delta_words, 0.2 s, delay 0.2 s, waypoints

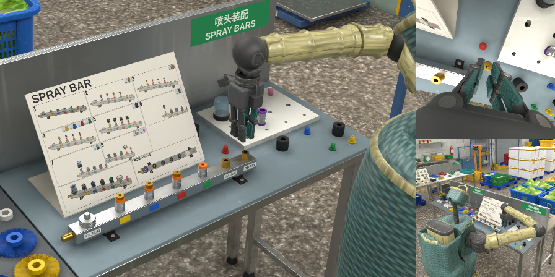R 134 967 1564, 0 100 1, 78 0 62, 17. Base. Camera 1050, 2 54 84, 100 -4 0

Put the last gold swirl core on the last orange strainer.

R left 64 up 18 near 80 tipaway 0 close 6 B500500500
